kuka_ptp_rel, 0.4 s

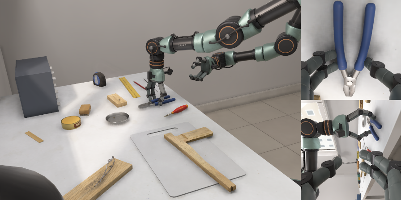R joints 13 1 65 95 -73 77, 546 -26 855, 30 95 1, 1 0 -100, 27, tips 0 -23 146, 12 21 146, -12 21 146. L joints 52 -8 30 -9 -80 -27, 656 165 777, 4 6 -100, -83 56 0, 42, tips 0 30 145, 12 -30 146, -12 -28 146. Torso joints 707. Camera 149 1296 1302, 39 -83 -39, -91 -41 -6

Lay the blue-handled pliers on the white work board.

R: PTP_REL {A1 -0.12, A2 0.01, A3 0.20, A4 0.00, A5 0.00, A6 0.04}
R: GRIP(27.5)
L: PTP_REL {A1 -3.14, A2 0.01, A3 9.98, A4 -0.23, A5 -6.71, A6 -1.30}
L: GRIP(26.6)
